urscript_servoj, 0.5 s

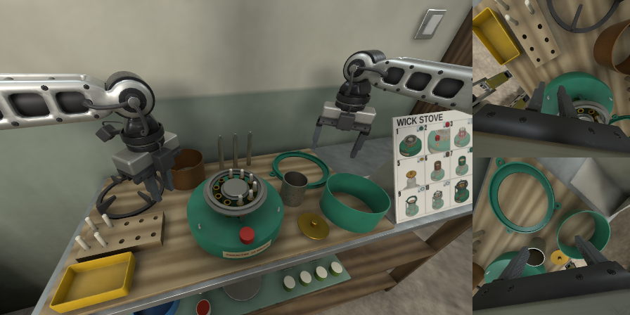R joints 107 55 -101 79 -81 94 -120, 502 -356 183, 0 0 -100, -59 -81 0, 90. L joints 108 31 -103 101 -75 84 -60, 433 100 164, 0 0 -100, 80 -60 0, 26. Torso joints 383. Base. Camera 127 -15 453, 81 -14 -58, -17 -99 0
servoj([1.8627, 0.9539, -1.7649, 1.3807, -1.4166, 1.6448, -2.0967]) # right
rq_move(46) # right
servoj([1.8927, 0.5382, -1.7914, 1.7547, -1.3072, 1.4676, -1.0442]) # left
rq_move(196) # left
set_torso([0.383])
set_base([0.000, 0.000, 0.0000])

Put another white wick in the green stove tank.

servoj([1.8693, 0.8547, -1.8594, 1.7772, -1.3909, 1.4744, -1.3309]) # left
set_base([0.000, 0.000, 0.0001])
